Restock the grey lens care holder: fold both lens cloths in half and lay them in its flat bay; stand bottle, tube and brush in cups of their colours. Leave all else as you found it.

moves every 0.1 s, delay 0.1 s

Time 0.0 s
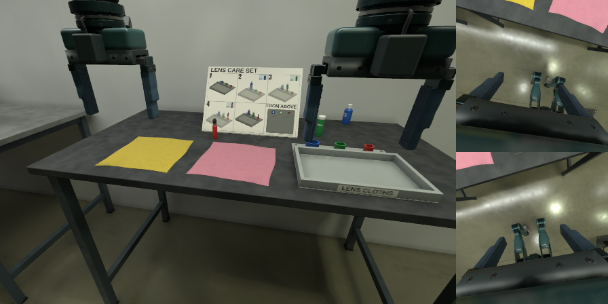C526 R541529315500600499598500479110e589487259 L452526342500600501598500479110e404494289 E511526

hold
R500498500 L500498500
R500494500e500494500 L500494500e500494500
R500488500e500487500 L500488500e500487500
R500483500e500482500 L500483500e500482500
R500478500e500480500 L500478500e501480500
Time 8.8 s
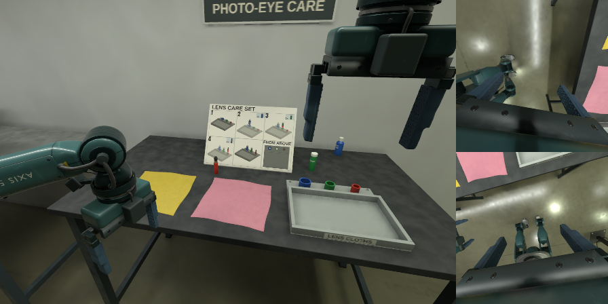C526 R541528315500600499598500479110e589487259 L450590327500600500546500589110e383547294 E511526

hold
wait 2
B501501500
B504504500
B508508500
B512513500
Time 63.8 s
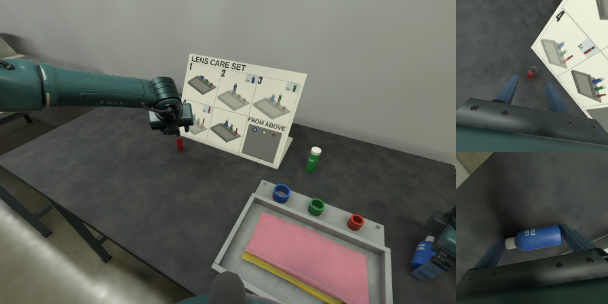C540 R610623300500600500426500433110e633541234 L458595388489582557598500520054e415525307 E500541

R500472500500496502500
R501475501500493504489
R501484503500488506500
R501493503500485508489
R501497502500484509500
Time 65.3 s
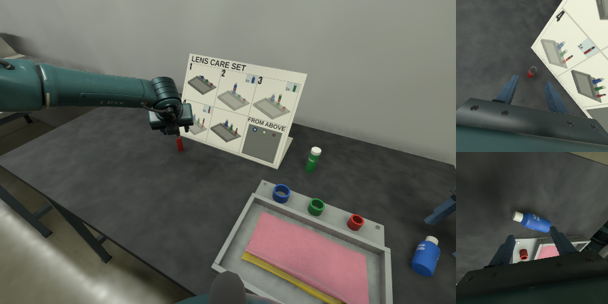C540 R611608304462592487498485401071e632541239 L458595388489582557598500520054e415525307 E500541

R502497501500484508500
R502497501500484509500
R502497501500484509500
R502497501500483508500
R503496501500483508500
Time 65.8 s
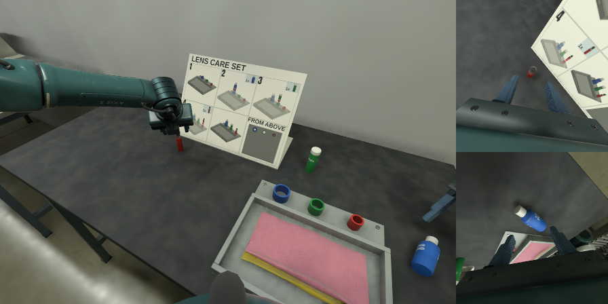C540 R613606304453585474530488406071e632542247 L458595388489582557598500520054e415525307 E500541

R503496501500484508500
R503497501501484509500e497499517
R503497501501484509500
R503497502500485507500
R502498501500488506500
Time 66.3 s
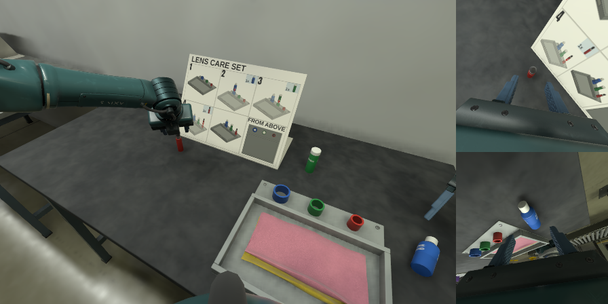C540 R614604305450577460559496419071e629542257 L458595388489582557598500520054e415525307 E500541

R501498501500492504500
R501499500500496502500
hold
hold
hold
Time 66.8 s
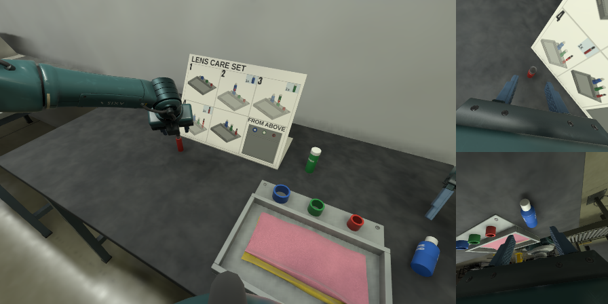C540 R615603305450574455567500426071e629543259 L458595388489582557598500520054e415525307 E500541

hold
R495511496
R490523491
R487529489
R487531490
R492527494
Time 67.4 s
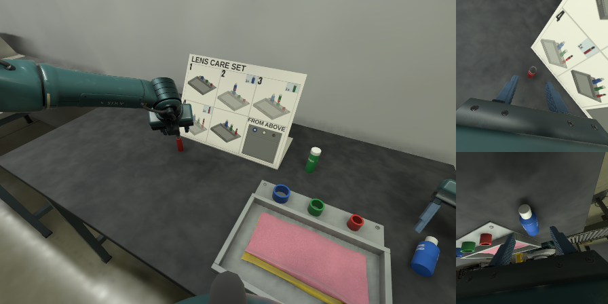C540 R610615301451574455567500426071e629545257 L458595388489582557598500520054e415525307 E500541

R497521498
R499512500
hold
hold
hold
R501501500
